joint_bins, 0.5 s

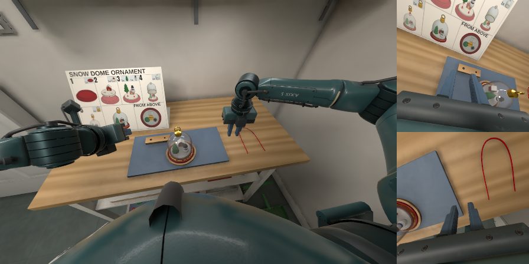R joints 89 51 -96 106 -93 83 -117, 450 -220 105, 1 1 -100, -12 -99 -1, 22. L joints 95 62 -104 141 36 -70 97, 442 183 186, 74 -11 -66, 1 -98 18, 29. Torso joints 341. Base. Camera 108 -14 509, 67 -12 -73, -17 -99 0

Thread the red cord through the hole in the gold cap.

108 155 120 116 115 106 74 51 128 128 128 128 128 128 128 67 128 128 128 128
